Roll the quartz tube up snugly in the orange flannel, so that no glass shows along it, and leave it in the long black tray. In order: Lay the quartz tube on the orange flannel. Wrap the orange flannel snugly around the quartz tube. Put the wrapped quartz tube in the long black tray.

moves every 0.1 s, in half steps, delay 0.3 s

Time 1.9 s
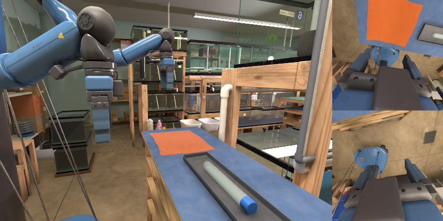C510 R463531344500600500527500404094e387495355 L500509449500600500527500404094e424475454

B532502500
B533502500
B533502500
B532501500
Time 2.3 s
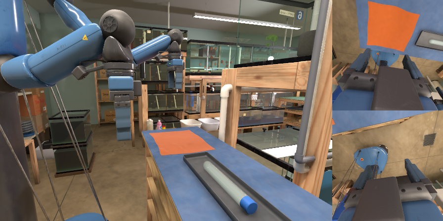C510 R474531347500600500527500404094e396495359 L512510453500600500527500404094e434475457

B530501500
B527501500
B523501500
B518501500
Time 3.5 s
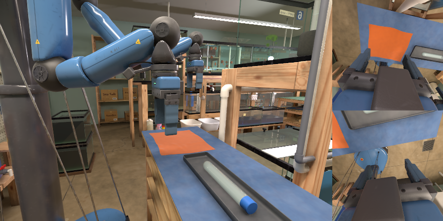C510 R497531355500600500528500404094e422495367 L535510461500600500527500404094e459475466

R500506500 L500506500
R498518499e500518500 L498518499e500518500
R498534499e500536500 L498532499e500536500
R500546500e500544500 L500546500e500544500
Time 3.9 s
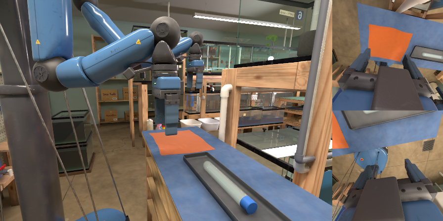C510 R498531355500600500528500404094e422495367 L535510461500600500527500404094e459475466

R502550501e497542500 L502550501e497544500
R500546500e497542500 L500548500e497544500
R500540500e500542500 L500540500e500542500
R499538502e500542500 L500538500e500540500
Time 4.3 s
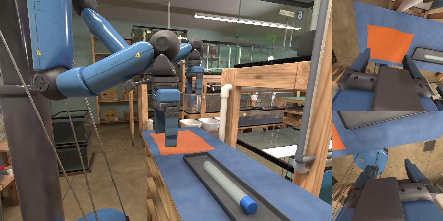C510 R497540355500600500527500404094e422501367 L535518461500600500527500404094e459481466

R499538502e500540500 L500538500e500540500
R498534499e500540500 L498534499e500540500
R498522499e503536500 L500522500e503534500
R500508500
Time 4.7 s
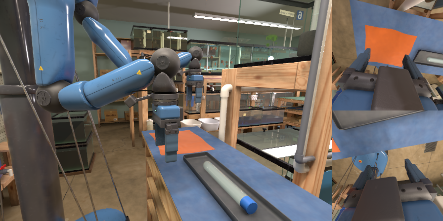C510 R498549356500600500528500404094e421511367 L535528461500600500527500404094e459491466

hold
hold
hold
hold
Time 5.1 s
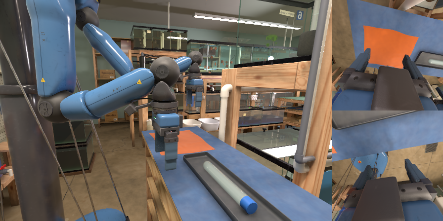C510 R497553355500600500527500404094e422518367 L535532461500600500527500404094e459498466

R517502498496488489497 L483510509503512490496
R534502499492478481494 L467518520506522479492
R537502501490474477500 L457522525507526478500
R536502500490472477500 L457520525507528478494
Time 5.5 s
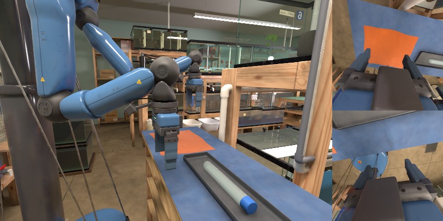C510 R498553355501600500529499404094e422517367 L535532461501600500526500404094e459497466

R538502500493472479500 L456520524508528481500
R540504501494470482500 L455522525506530482496
R542504502494466488500 L455524525504534488500
R540504504497464495500 L451526523505536494495
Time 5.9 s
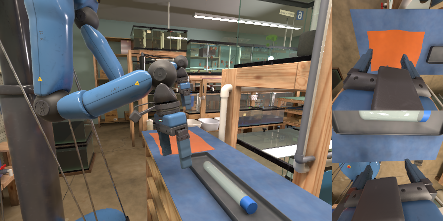C510 R506554355518598495546487412094e419517367 L526537466519598503506502400083e443508467

R539504502497464498490 L451524523505536497500
R536504503497464498487 L451524523505536497496
R534504502496464499500 L453524521505536497500
R534502502496464499500 L453522521507538498497
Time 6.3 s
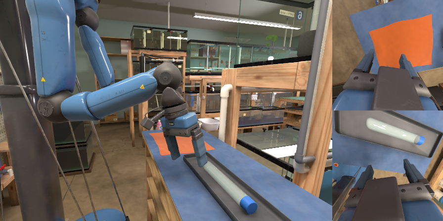C510 R515555356526596497566480428081e422517367 L516542472527596501480507402074e427514470

R533502503496464499500 L453522521506538499500
R532504502494464501495 L454522523507536501496
R532504502493464502500 L456522521510536500500
R530504503493464502497 L456520521510536500496
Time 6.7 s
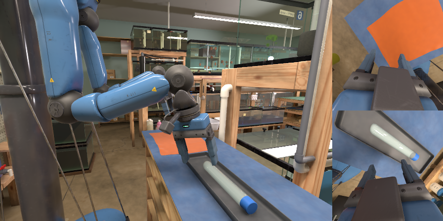C510 R523556356527596502583477450075e429518366 L505547477529596497454511412067e414517471

R529504502493466502500 L456520521510536503500
R527502501493466502500 L457520519512536504497
R527502501495464503500 L458520521512534504500
R527504501493466505495 L460518522513534503497
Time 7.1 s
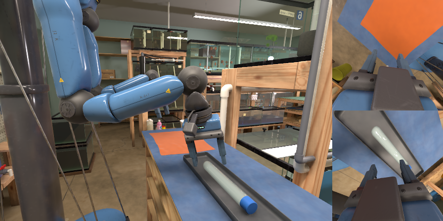C510 R530557357525597504594477476067e437518365 L495552482528596495431516429059e404518470

R526504500492466507500 L461518520515534504500
R524502501492466507500 L462518519516534505500
R523502500492468507500 L462516519518532506500
R520502500492470507500 L466514517518530506500
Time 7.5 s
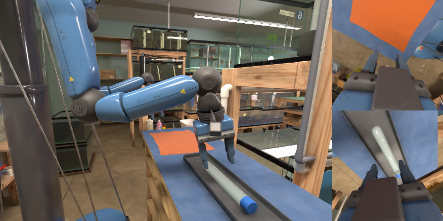C510 R536558357520598506598480503062e446517364 L486556486524597498415520452053e397518468

R513500500495482506500 L480510512512518504500
R503500500499494502497 L493504505503506502497
R498500499500500500497
R500498500500500500497
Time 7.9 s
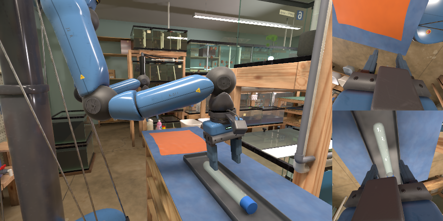C510 R541558357514599504595486527062e454515363 L479559490520598505405521476053e391517467

R500498500500500500497
hold
hold
R500500500
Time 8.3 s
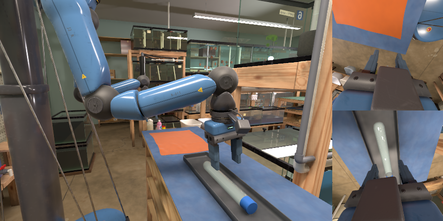C510 R541558357513599504595486528059e455515363 L478560491520598505405520477050e391517466

R500504500
R499528504498502506500
R499550507497502510500
R501556506497502510500
R499552502497500510500
R498544499497500510500
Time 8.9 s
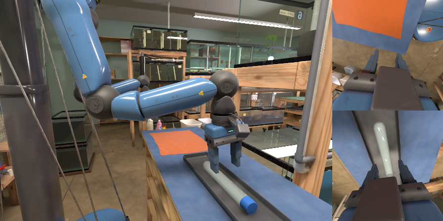C510 R541562357510599503596490527059e456515363 L478559490520598505405520476050e391517466

R500534500498500506500
R500518500
R500504500499500502500
hold
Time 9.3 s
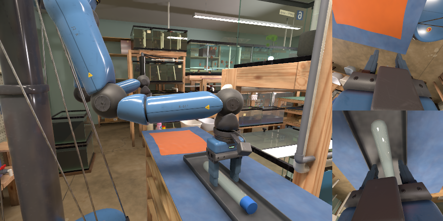C510 R541573358502600501596498527059e459513363 L479560490520598505405520476050e391517466

R499500502500500500469
hold
hold
hold
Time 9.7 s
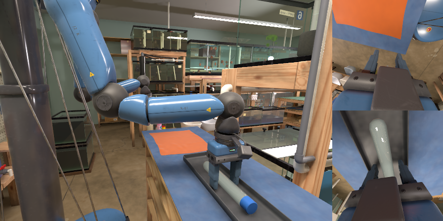C510 R541575358501600500596499527059e461513364 L478560490520598505405520476050e391517466

hold
hold
hold
R500498500500500500493
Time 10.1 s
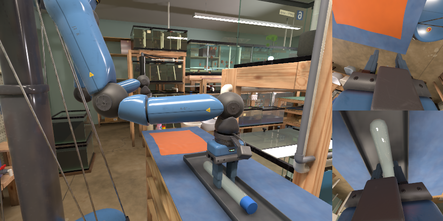C510 R541575358501600500596499527033e460513364 L478560490520598505405520476050e391517466

R500498500500500500504
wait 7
R498498499
hold
hold
hold
R496468512503500490500
R490438525505500481500
R480442551503502487500
R474462576502504494500
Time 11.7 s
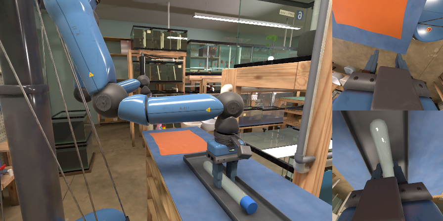C510 R541574358502600501596498527033e460513364 L479560490520598505405520476050e391517466

R471480589
R472490595501502498500
R470496596
R469500595502502501500
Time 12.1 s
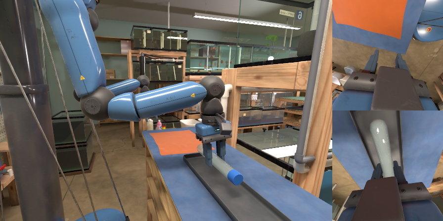C510 R536563371512599502596488525033e451516366 L478559490520598505405520476050e391517466

R469500595
R467502597
R467504597
R469504598
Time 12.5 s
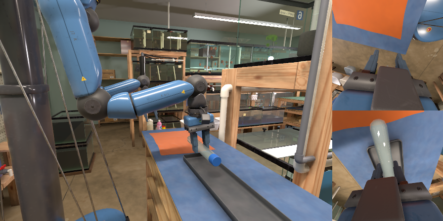C510 R530562392512599502596488524033e447517369 L479560490520598505405520476050e391517466

R470504596500498503500
R470504596
R469506595500500503500
R469508595
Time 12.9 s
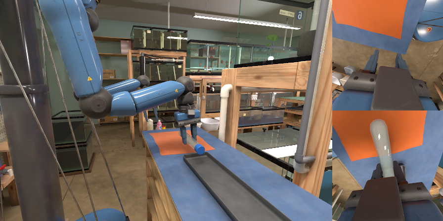C510 R523563414512599502596488524033e446516373 L478560490520598505405520476050e391517466

R471514589500500503500
R474520581501500506500
R478522574499500507500
R481522564499500507500
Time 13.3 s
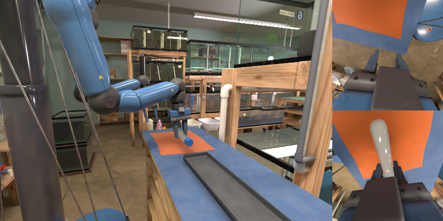C510 R516565435510599502597490524033e449515381 L478560490520598505405520476050e391517466

R489512537
hold
R498498499
hold
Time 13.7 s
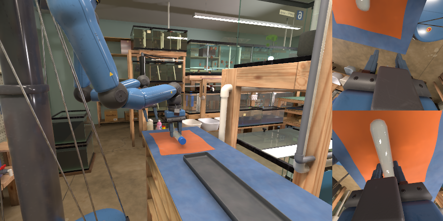C510 R512570449506600501597494524033e454512390 L478560491520598505405520476050e391517466

hold
hold
R500510500499500502500
R500520500499500504500
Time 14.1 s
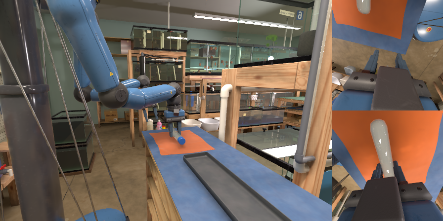C510 R511570450505600501597495524033e454512390 L478559490520598505405520476050e391517466

R500522500499500504500
R498518499499500504517
hold
R500502500
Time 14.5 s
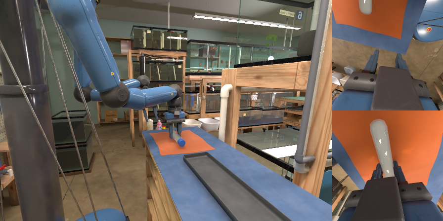C510 R511573450503600501597497524033e455511391 L478560491520598505405520476050e391517466

hold
hold
hold
hold
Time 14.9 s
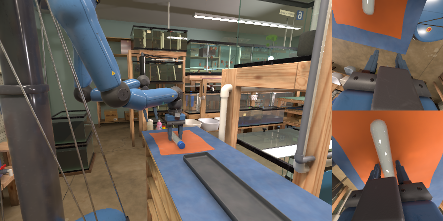C510 R511575450502600500597498524050e455511391 L478560490520598505405520476050e391517466

hold
R497462495502500491500 L504506485500500503500
R491430483504500482500 L508512468499500504500
R473440456504500485500 L511518450498500506500
R457466431 L514524440498500509500
R450492418 L520530429497500510500
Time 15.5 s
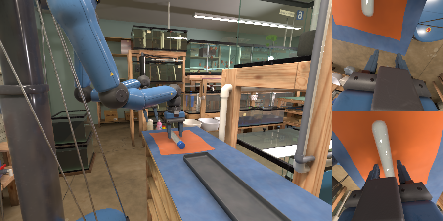C510 R511570449506600501597494524050e454512390 L479561488518598505405519476050e391517467

R451514416498500506500 L521532425496500512500
R455534431496500512500 L517530430496500515500
R460542451496500512500 L514524443496500515500
R475530473497500508500 L509512466
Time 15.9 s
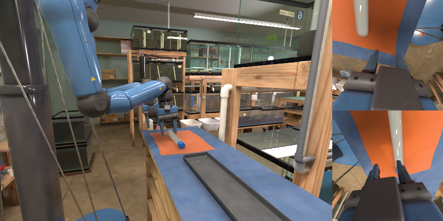C510 R503563437511599503596489524050e442516377 L482566477513599504404513476050e395518469

R492510491 L503502490498500503500
hold
hold
hold
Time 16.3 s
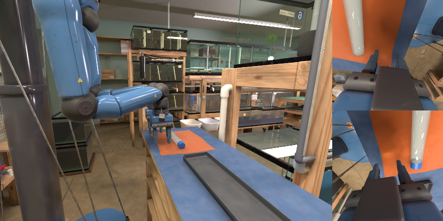C510 R495571425504600501597496524050e435518370 L485571464503600502403504476050e403518469

R500500500 L500500500
R500508500500500503500 L500508500499500502500
R502522501499500507500 L499522502499500504500
R502528501498500506500 L500528500499500504500
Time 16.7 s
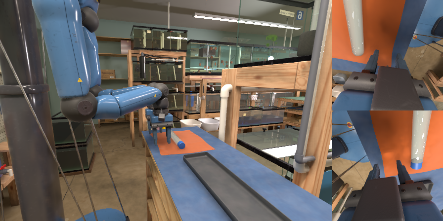C510 R495570425504600501597496524050e435518370 L485571464503600501403503476050e404518469

R500528500 L500528500
R500518500 L498520499499500502500
hold
hold
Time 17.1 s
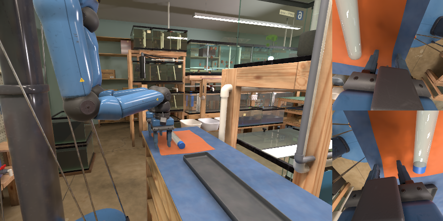C510 R495575425500600500597500524050e437518371 L485575464500600500403500476050e405518469

R500502500
R500502500500500500460 L497502500499500502460
R500500500500500500460 L497502500499500502460
R500500500500500500460 L498502499502502501460
hold
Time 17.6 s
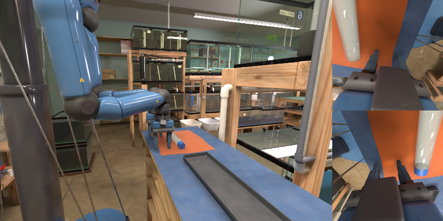C510 R495577425500600500597500524050e437518371 L485577464501600500403501476050e405518469

R500500500499500502460 L497502500499500502460
R498500499499500502490 L496502499499500502490
R498502499502500501492 L496502499499500502494
R497502500500500500495 L496502499500500503495
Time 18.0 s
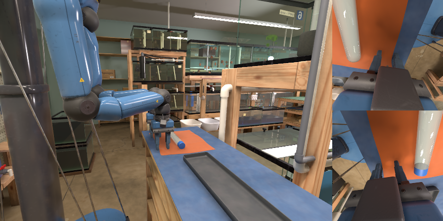C510 R495577425501600500597499524037e436518371 L485577464501600501403501476034e405518469

R500500500500500500493
R502502501500500500490 L500504500500500500500
R502502501500500500495
hold
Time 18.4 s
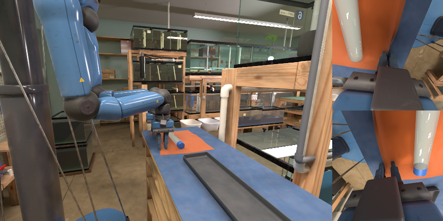C510 R495577425500600500597500524020e436518371 L485577464500600500403500476017e405518469

hold
R502502501500500500490
hold
hold
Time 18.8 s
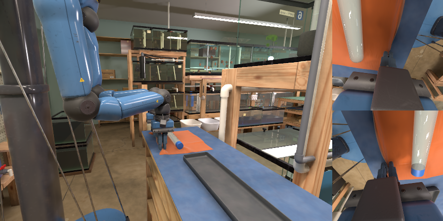C510 R495577425500600500597500524010e436518371 L485577464500600500403500476002e405518469

R500502500
hold
hold
hold
